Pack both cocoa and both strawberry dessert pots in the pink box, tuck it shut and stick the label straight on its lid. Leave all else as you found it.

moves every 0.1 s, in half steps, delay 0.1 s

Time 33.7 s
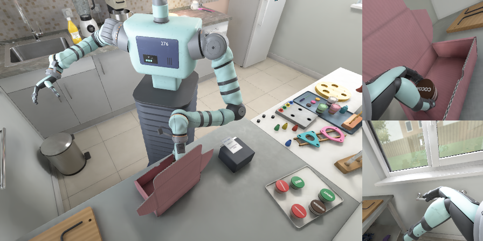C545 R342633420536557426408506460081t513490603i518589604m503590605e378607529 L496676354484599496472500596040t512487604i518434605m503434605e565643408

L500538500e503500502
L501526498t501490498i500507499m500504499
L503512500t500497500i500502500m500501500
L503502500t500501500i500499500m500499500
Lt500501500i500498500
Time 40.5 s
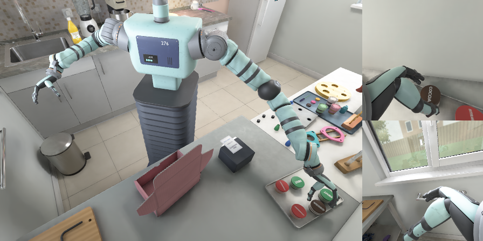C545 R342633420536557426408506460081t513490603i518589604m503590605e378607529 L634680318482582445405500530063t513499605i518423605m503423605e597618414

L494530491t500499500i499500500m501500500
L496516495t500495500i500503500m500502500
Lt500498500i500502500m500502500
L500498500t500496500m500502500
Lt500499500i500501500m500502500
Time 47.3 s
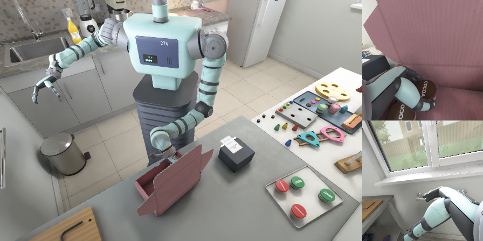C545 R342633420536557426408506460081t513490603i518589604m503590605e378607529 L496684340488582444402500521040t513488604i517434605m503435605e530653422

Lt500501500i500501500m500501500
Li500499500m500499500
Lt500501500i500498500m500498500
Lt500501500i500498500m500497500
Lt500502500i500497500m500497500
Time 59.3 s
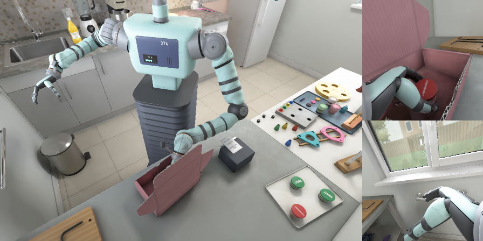C545 R342633420536557426408506460081t513490603i518589604m503590605e378607529 L483687342445582486476500597056t513495605i517426605m504427606e566641406

L503444500
L500420500e512484484
L502404504e515478479
L517408517500506500500e534472488
L534424538500514500500t499503500i500498500m500497500e555466503
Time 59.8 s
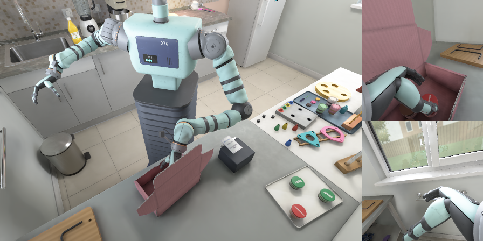C545 R342634420536557426408506460081t513490603i518589604m503590605e378607529 L483668343445582487476500597056t513495605i517426605m504427606e569637403

L551458559499520502500t499504500i500496500m500496500e578460525
L564490575499524502500e594450544
L572508580502526501500t500502500
L575516577502526501500
L582518568500520503500
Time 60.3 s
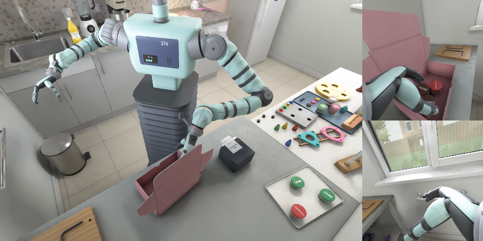C545 R342633420536557426408506460081t513490603i518589604m503590605e378607529 L499662362443582498497500600063t513499605i517422605m504423606e590625411

L590516556500510503500
L596510541502500501500
L603508526502492501500
L606504511500484500500e535428563
L607500497500476500500e523442559
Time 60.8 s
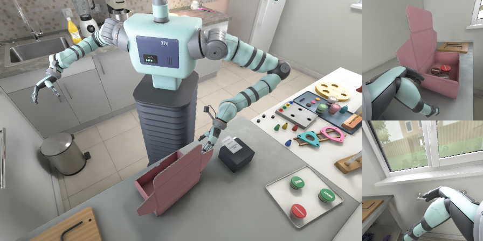C545 R342633420536557426408506460081t513490603i518589604m503590605e378607529 L525665374441581499499500600064t513499605i517422605m504423605e608604431

L606498484500470500500e515460561
L605496475499466502500e509474556
L602496469499462502500
L600496462500462500500
L596496457500462500500
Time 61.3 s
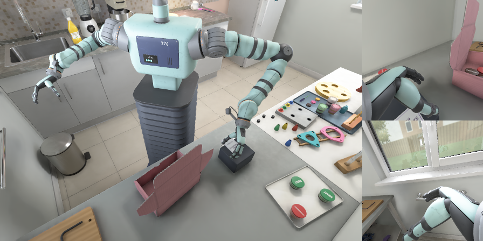C545 R342633420536557426408506460081t513490603i518589604m503590605e378607529 L554665368443580482470500595064t513499605i517422605m504423605e612592446

L596498451498460499500
L592500446498460499500e498510499
L588500441499460502500
L583500434499462502500
L581502430498462499500
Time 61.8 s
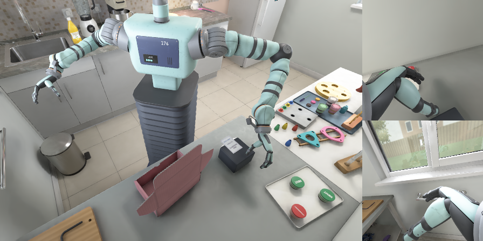C545 R342633420536557426408506460081t513490603i518589604m503590605e378607529 L580664353452579463438500579064t513499605i517422605m504423605e612593447

L579502426498460499500
L576504424500460500500e491528448
L572508422500462500500e487532441
L569510419498462499500e481542439
L566514420498464499500e475548437
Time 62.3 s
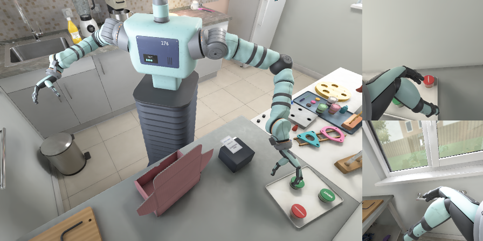C545 R342633420536557426408506460081t513490603i518589604m503590605e378607529 L602666333467579448415500553064t513499605i517422605m504423605e610599435

L561520423500466500500
L542528439501474498500
L522530457501484498500
L507520478
hold
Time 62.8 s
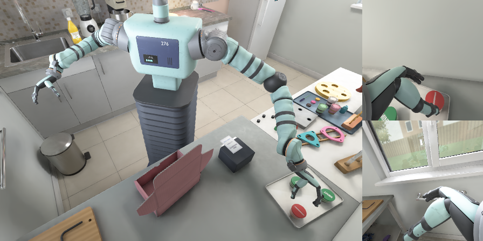C545 R342633420536557426408506460081t513490603i518589604m503590605e378607529 L615672316480579442405500532064t513499605i517422605m504423605e603611419

L497500500500498500500
L498498499
hold
L498500499
L496514495
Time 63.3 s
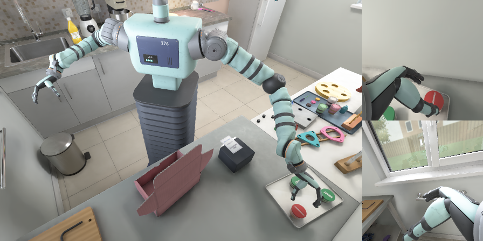C545 R342633420536557426408506460081t513490603i518589604m503590605e378607529 L615673316481579442405500531064t513499605i517422605m504423605e601613418

L495528489
L495538486
L493542485t500498500i500503500m500503500
L492540484t500496500i500505500m500505500
L494534488t500496500
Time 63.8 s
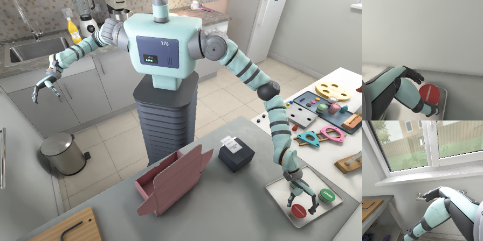C545 R342633420536557426408506460081t513490603i518589604m503590605e378607529 L614683313480579442405500532061t513498605i517424605m504424606e596619414

L496518495i500502500m500501500
Lt500493500i500505500m500502499
Lt500499500i500501500m500501500
Lt500495500i500504500m500503500
Lt500499500i500502500
Lt500496500i500505500m500505500
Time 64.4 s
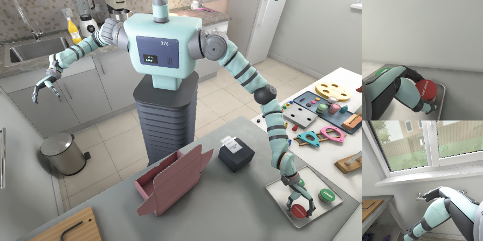C545 R342633420536557426408506460081t513490603i518589604m503590605e378607529 L613686312481579442405500531049t513491605i517430605m504429605e593622412

Lt500496500i500505500m500505500
Li500505500m500505500
Lt500501500i500499500m500505500
Lt500496500i500502500m500501500
Lt500490499i500505499m500501499
Lt501484498i500509499m500503499
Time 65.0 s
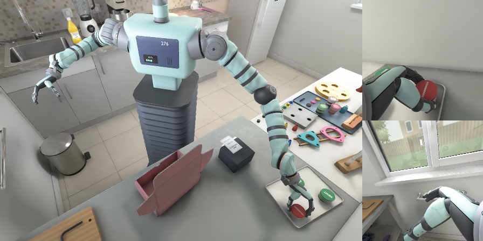C545 R342633420536557426408506460081t513490603i518589604m503590605e378607529 L613686312481579442405500531044t513490605i517433605m504434606e593622412

Lt501486498
Lt501486498i500510499m500506499
hold
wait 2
L498476503498502499500
L495452511498504499500
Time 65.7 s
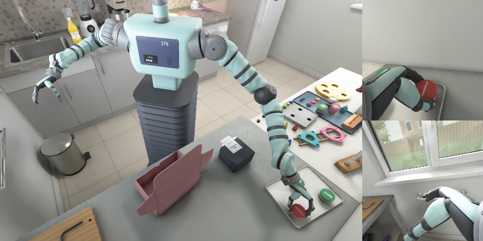C545 R342633420536557426408506460081t513490603i518589604m503590605e378607529 L613686312481579442405500531040t513488604i518435605m504435605e593622412

L484436528500512500500e548452540
L470430548500520500500e558434553
L457438562500528500500
L448450574500534500500
L444460580502536501500
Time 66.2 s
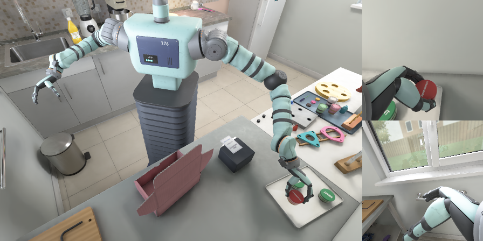C545 R342633420536557426408506460081t513490603i518589604m503590605e378607529 L605670324472579445412501547040t513488604i518435605m504435605e607605428

L440468582502538501500
L436476580502538501500
L432480576502538501500
L427484573500538503500
L422488569499536502500e506470539
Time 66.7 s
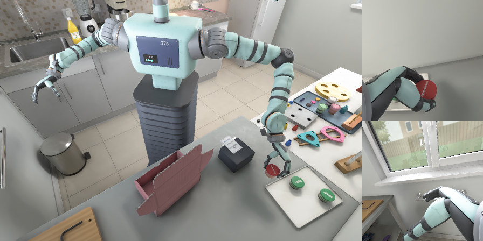C545 R342633420536557426408506460081t513490603i518589604m503590605e378607529 L589663344457579458431501572040t513488604i518435605m504435605e612593441

L418492564500534500500e503480527
L413494558502534501500
L408496551502532501500
L406500547502530501500
L404504543500530503500
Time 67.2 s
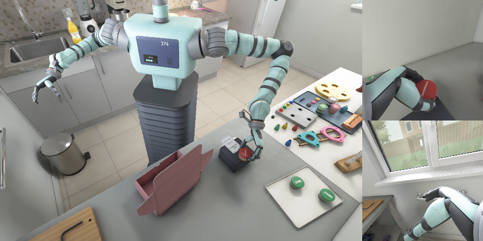C545 R342633420536557426408505460081t513490603i518589604m503590605e378607529 L566661362446580473457501590040t513488604i518435605m504435605e613590448

L403506538499528502500e497520480
L399504530500524500500e495530469
L395504522502520501500e488548462
L394502509502514501500
L395498495
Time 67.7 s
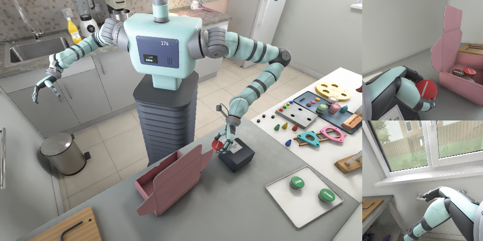C545 R342633420536557426408506460081t513490603i518589604m503590605e378607529 L537663372441579487479501598040t513488604i518435605m504435605e611599443

L395494480500500500500
L398490467500492500500
L405486450502484501500e417610441
L413484439502476501500e401602439
L421482432500470500500e384594445
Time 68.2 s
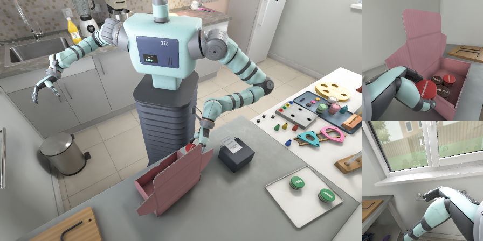C545 R342633420536557426408506460081t513490603i518589604m503590605e378607529 L509662365441579484475500597040t513488604i518435605m504435605e595627429

L426480426498466499500e372582448
L431482422498464499500e366564449
L434486421499464502500e365544451
L435496420499464502500e369526456
L438508425500464500500e379508458
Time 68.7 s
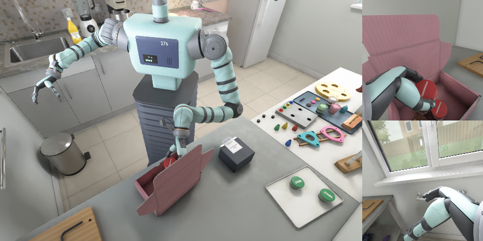C545 R342634420536557426408506460081t513490603i518589604m503590605e378607529 L488658344448579467446500584040t513488604i518435605m504435605e560647413

L454540441498472499500e418498470
L472572460498482499500e457496484
L493588480499490502500e488498496
L505592496e505500504
L512578501e508502503
